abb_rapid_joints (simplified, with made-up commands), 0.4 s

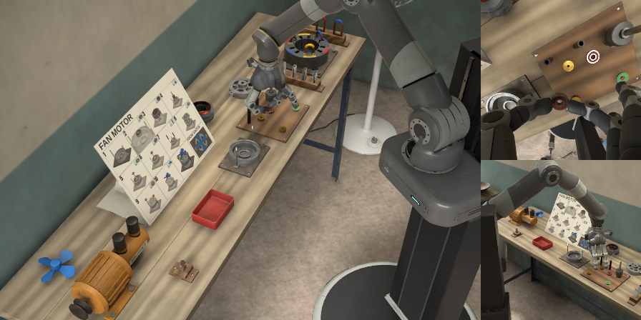R joints 83 49 14 89 -29 51 96, 234 -589 102, 0 -1 -100, -99 -13 0, 21, tips 0 -25 158, 30 100 174, 0 19 160, -30 100 174. Torso joints 828. Base. Camera 1038 910 1442, -31 -66 -68, -90 43 -1
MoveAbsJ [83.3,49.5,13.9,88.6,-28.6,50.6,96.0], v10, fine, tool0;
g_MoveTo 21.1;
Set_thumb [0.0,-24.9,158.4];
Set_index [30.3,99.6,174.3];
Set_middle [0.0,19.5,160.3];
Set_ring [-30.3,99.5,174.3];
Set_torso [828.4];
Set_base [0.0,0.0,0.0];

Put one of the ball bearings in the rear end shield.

MoveAbsJ [72.2,43.9,10.4,94.3,-23.6,49.6,115.6], v300, fine, tool0;
g_MoveTo 6.3;
Set_thumb [0.0,-17.1,154.2];
Set_index [30.3,95.2,176.2];
Set_middle [0.0,6.5,154.2];
Set_ring [-30.3,95.2,176.3];
Set_base [-0.1,0.0,0.0];
